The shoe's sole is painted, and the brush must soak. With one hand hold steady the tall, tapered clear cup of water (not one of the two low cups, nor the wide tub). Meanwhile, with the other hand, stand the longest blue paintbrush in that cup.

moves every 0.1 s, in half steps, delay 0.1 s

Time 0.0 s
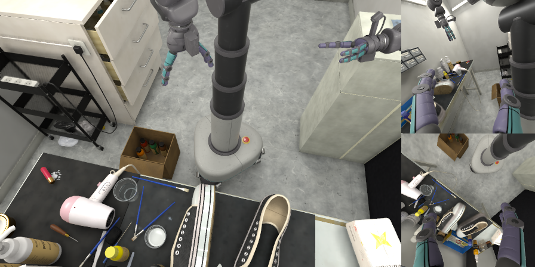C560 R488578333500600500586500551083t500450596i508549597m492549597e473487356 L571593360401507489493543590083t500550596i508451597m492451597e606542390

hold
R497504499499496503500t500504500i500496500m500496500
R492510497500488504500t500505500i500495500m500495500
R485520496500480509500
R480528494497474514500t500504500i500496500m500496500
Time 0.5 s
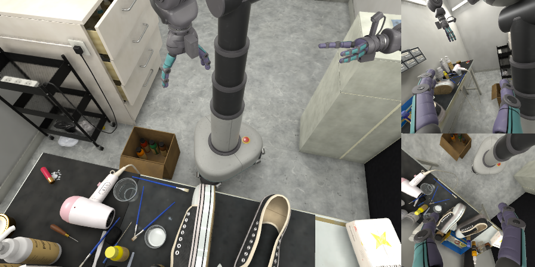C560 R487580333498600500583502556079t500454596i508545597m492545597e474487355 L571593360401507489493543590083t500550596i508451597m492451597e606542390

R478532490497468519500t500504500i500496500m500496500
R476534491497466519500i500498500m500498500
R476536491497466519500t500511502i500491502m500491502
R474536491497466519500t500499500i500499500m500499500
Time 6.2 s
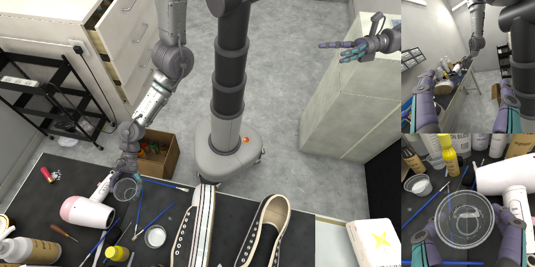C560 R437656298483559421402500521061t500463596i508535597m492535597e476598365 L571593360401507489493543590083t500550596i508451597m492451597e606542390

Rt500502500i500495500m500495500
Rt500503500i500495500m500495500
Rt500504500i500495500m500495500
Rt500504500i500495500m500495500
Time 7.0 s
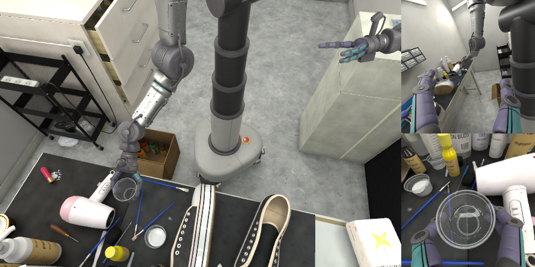C560 R437656298483559421402500521053t500464596i508529597m492528597e476598365 L571593360401507489493543590083t500550596i508451597m492451597e606542390

Rt500511499i500492499m500493499
Rt500509500m500492499
Ri500491499
hold
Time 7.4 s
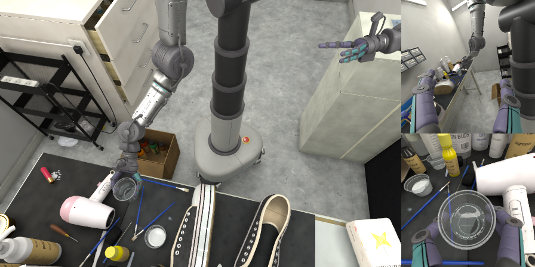C560 R437656298483559421402500521048t500468596i508528597m492528597e476598365 L571593360401507489493543590083t500550596i508451597m492451597e606542390

R500498500 Lt500498500i500502500m500502500
R501490502 Lt500495500i500505500m500505500
R502482504500498500500e508506518 Lt500492500i500508500m500508500
R505476507e507508527 Lt500490500i500510500m500510500
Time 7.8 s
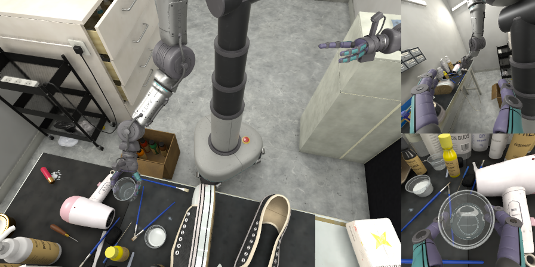C560 R437655298483559421402500521048t500468596i508527597m492527597e476599365 L571593360401507489493543590081t500547596i508454597m492454597e606542390

R508470509500496500500e509508531 Lt500490500i500508500m500508500
R517468510500492500500e512506534 Lt500490501i500507501m500507501
R524468511500488500500 Lt500504500i500500499m500500499
R532468512500484500500 Lt500503500i500502500m500502500
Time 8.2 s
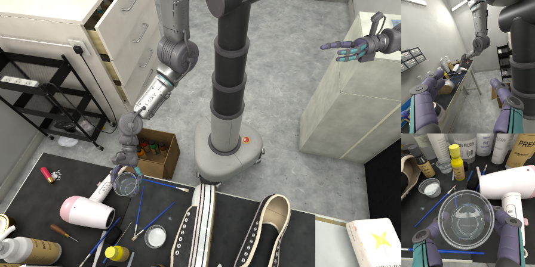C560 R440649300486560421401500517047t500468596i508527597m492527597e479600372 L571593360401507489493543590061t500536597i508463597m492463597e606542390

R539470514500480500500 Lt500501499i500502499m500502499
R541474515500478500500 Lt500497499
R543476514500478500500 Lt500495500i500503500m500503500
R545476513500478500500 Lt500480499i500515500m500515500
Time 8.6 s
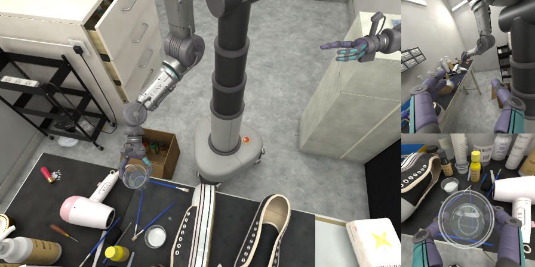C560 R447643303497560420400500504047t500468596i508527597m492527597e483601378 L571593360401507489493543590061t500538596i508465597m492465597e606542390

R545474513500476500500 Lt500500499i500500501m500500501
R545474513500476500500e498500531 Lt500502500i500498500m500498500
R545476513500476500500e491500534 Lt500508500
R545476513499476498500e493498529
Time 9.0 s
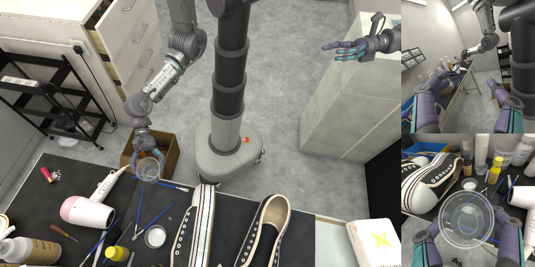C560 R459638306512560421401500485047t500468596i508527597m492527597e484601384 L571593360401507489493543590054t500533596i508468597m492468597e606542390

R545476513499478498500e501496523 L497500499t500502500i500497500m500497500
R545476513500478500500 L483506492503494501500
R545476513500476500500 L467514484507488501500
R545474513500476500500 L447524473511480504500
